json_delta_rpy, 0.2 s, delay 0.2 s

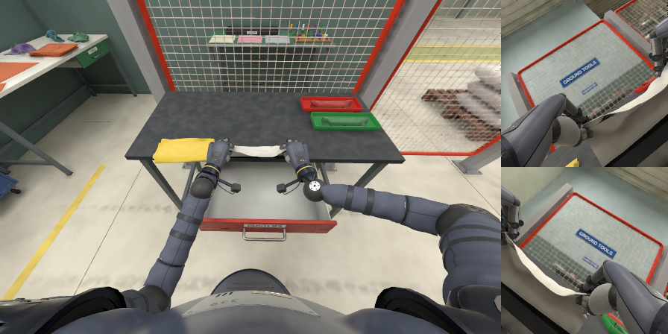R 599 -132 946, 79 21 -58, 56 15 82, 0, tips 15 37 125, 21 49 125, 2 46 125, -12 47 122, -28 49 110. L 601 79 947, 79 -22 -57, -55 15 -82, 1, tips 15 -36 126, 21 -52 126, 4 -52 126, -13 -47 122, -28 -49 109. Base. Head 0 52. Camera 125 0 1430, 62 0 -79, 0 -100 0

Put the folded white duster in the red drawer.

{"right": {"position": {"x": -0.4, "y": 0.0, "z": 2.4}}, "left": {"position": {"x": -0.4, "y": -0.1, "z": 2.4}, "grip": 0.00}}
